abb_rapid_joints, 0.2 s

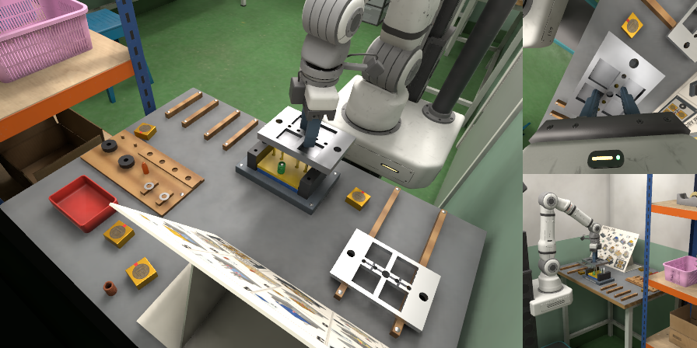R joints 7 -2 131 0 51 44, 392 -38 139, 0 0 -100, 77 64 0, 38. Torso joints 393. Camera 850 153 545, -57 -36 -74, -58 81 6
MoveAbsJ [6.5,-2.4,131.1,-0.1,51.3,43.9], vmax, fine, tool0;
g_MoveTo 38.0;
Set_torso [392.9];

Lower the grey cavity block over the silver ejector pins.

MoveAbsJ [8.2,-2.5,130.5,-0.1,52.0,42.3], vmax, fine, tool0;
g_MoveTo 0.2;
